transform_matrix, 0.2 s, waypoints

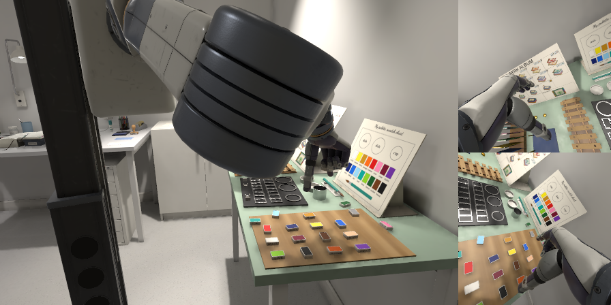R 425 -249 161, 0 0 -100, 90 44 0, 72, tips 15 -12 123, 16 105 124, 6 44 74, -10 40 66, -22 39 60. L 572 257 347, 0 0 -100, -100 0 0, 96, tips 15 12 123, 21 -106 124, 4 -106 125, -13 -107 122, -28 -104 102. Base. Camera 36 -726 398, 32 91 -28, 94 -34 -3
right matrix: -0.437 0.900 -0.003 0.425 0.900 0.437 0.000 -0.249 0.002 -0.003 -1.000 0.161; gripper: 0.072; thumb: 0.015 -0.012 0.123; index: 0.016 0.105 0.124; middle: 0.006 0.044 0.074; ring: -0.010 0.040 0.066; little: -0.022 0.039 0.060
left matrix: 0.000 -1.000 -0.003 0.572 -1.000 0.000 0.000 0.257 0.000 0.003 -1.000 0.347; gripper: 0.096; thumb: 0.015 0.012 0.123; index: 0.021 -0.106 0.124; middle: 0.004 -0.106 0.125; ring: -0.013 -0.107 0.122; little: -0.028 -0.104 0.102
base: 0.000 0.000 0.000

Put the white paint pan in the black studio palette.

right matrix: -0.436 0.900 0.001 0.422 0.900 0.436 0.000 -0.248 0.000 0.001 -1.000 0.162; index: 0.016 0.106 0.124; middle: 0.006 0.043 0.075; little: -0.021 0.039 0.059
left matrix: 0.001 -1.000 0.000 0.569 -1.000 -0.001 0.000 0.258 0.000 0.000 -1.000 0.348
base: -0.001 0.000 -0.001
